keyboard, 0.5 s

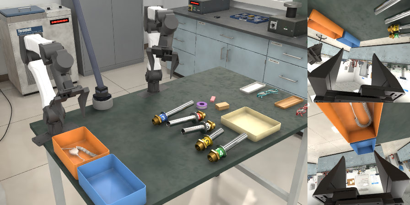R -297 591 1044, 36 77 -53, 84 -1 55, 75. L 28 523 1279, -18 72 -68, 98 4 -22, 75. Camera 772, 0 45 89, 100 1 0

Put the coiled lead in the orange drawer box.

R> d1 r4 s1 k1 q1 l1
